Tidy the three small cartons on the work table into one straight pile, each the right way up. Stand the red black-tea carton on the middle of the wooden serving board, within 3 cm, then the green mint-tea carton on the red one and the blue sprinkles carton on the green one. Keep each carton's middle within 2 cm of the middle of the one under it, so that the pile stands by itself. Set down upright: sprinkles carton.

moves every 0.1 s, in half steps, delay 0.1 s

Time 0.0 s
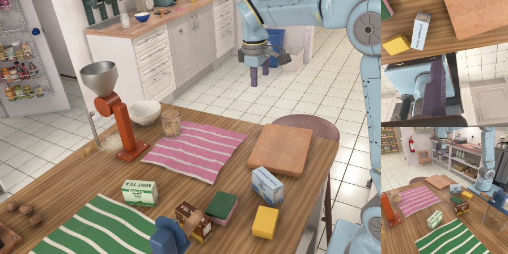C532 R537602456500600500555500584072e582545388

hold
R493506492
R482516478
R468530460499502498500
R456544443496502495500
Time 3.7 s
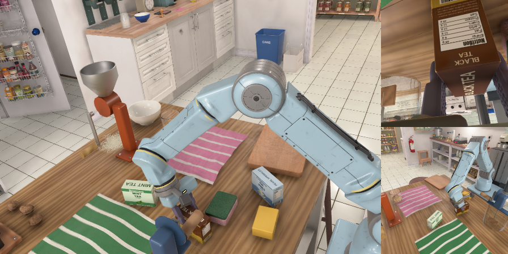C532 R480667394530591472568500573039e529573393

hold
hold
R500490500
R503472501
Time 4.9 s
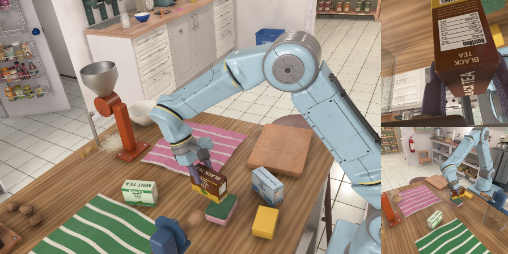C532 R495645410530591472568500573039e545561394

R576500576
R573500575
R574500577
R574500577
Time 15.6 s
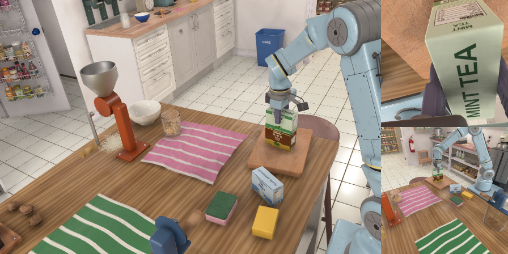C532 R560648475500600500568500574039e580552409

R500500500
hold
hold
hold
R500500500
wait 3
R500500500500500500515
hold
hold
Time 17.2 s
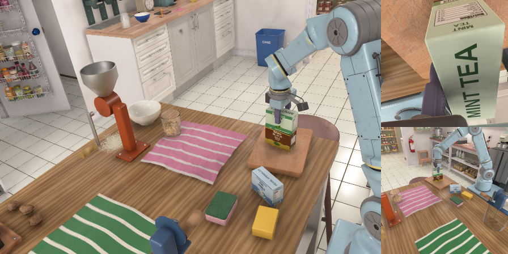C532 R560648475500600500568500574054e580552409

R492446488
R488434477
R482444459500502500500
R477464442500506500500
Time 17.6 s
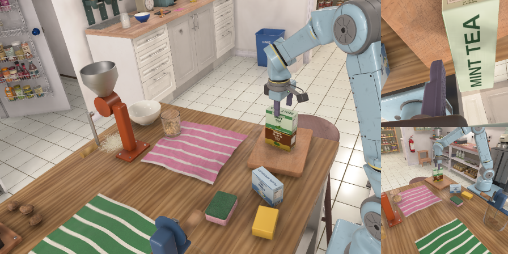C532 R558637472500600500568500574072e582549403

R471492425498512501500
R469514411498516501500
R469524407500516500500
R469526407500516500500
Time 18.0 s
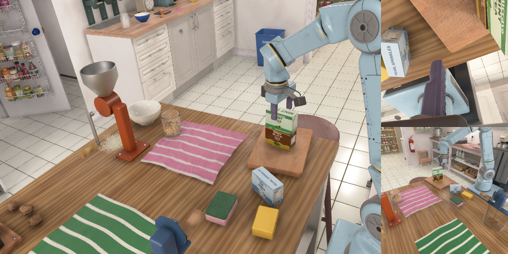C532 R552634456500600500574500568072e584545391

R469526405500516500500
R469526405500516500500
R468524408498518501500
R468526408498518501500
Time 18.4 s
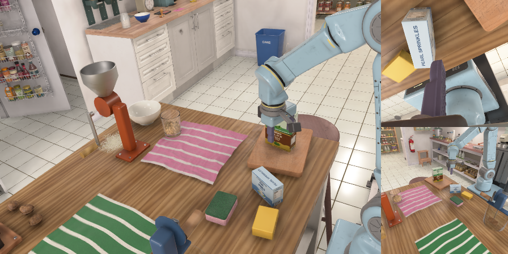C532 R545640436500600501581500558072e586543381

R470530409500516500500
R473534416500514500500
R479544435
R487552460498504501500
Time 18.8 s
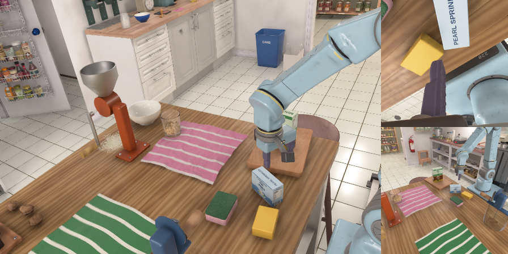C532 R539646416500600500588500548072e586542376

R494546483
R498532494
R500516500
hold
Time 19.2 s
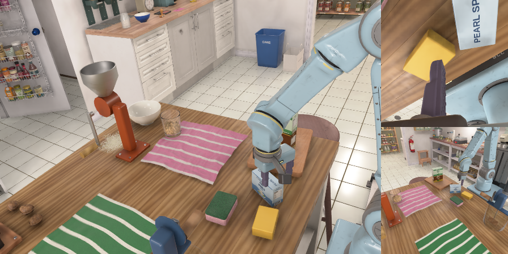C532 R537656411500600500589500546072e581543379

R500500500
hold
R499502503
R499510509
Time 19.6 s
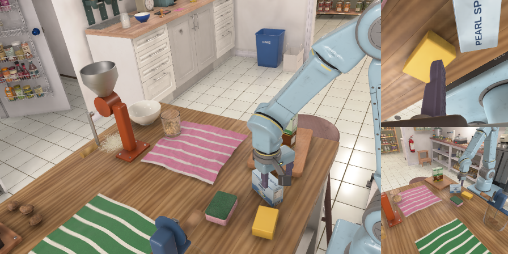C532 R537657411500600500589500546072e581543380

R496520520
R494532532500502500500
R493542538
R492544534
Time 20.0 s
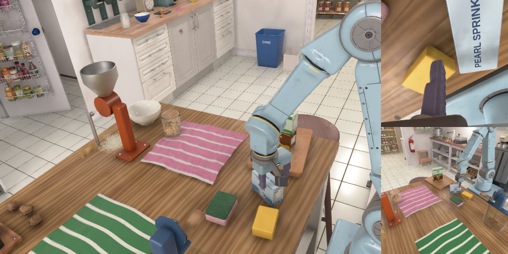C532 R536662416500600499589500545072e576545385

R495540529502500499483
R498530520
R499522511500500500468
R502512506
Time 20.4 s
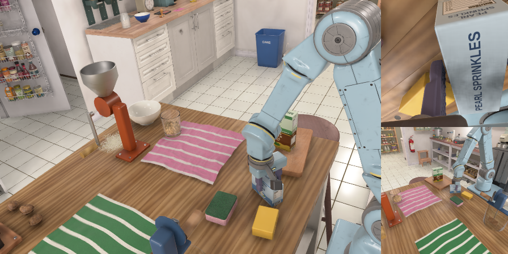C532 R535670421500600500589500545051e569549393

R504504505
R505500503
hold
R500500500500500500496
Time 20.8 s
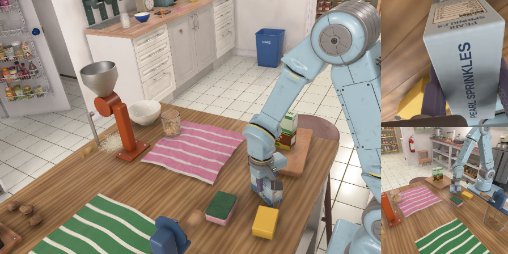C532 R536671422500600500589500545039e568550395

R500500500
R500498500
R500482500
R501460502
R504434507500498500500
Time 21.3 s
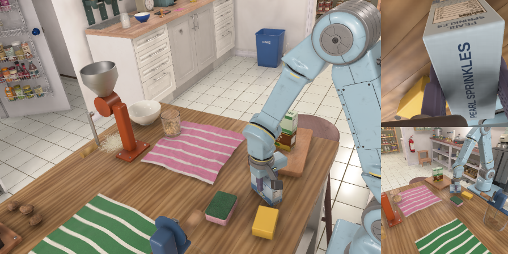C532 R536669422500600500589500545039e569549394

R508416516500494500500
R514410531500488500500
R521412546500486500500
R529422562500484500500
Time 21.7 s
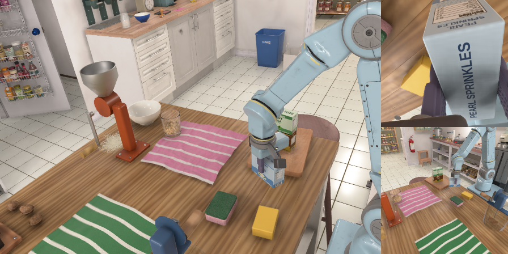C532 R538653426500600500587500550039e580544385

R533432574500484500500
R535442581500484500500
R538448584500482500500
R538452584500482500500
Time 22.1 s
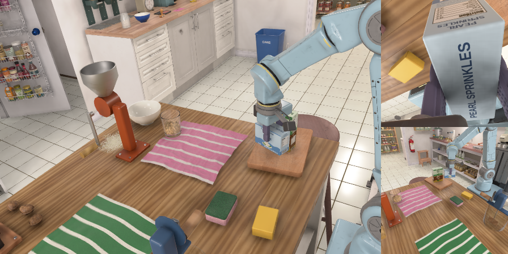C532 R544637441500600500580500560039e585543384

R538452584502484499500
R538452584502484499500
R537454581500486500500
R531468570500490500500
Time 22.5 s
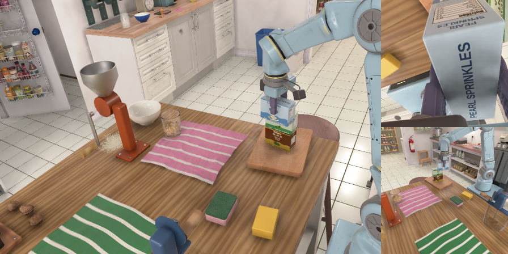C532 R552627458500600500573500568039e585545391

R528484560500492500500
R520510542
R513532527
R506536513502500499500
